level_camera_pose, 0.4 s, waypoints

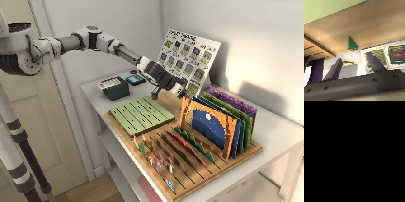R 110 529 911, 59 76 27, -43 1 90, 71. Base. Camera 591, -5 50 86, 100 9 0
R528632478559576527457501590071 B500500500

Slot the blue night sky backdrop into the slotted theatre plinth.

R527633478560575527459500591065
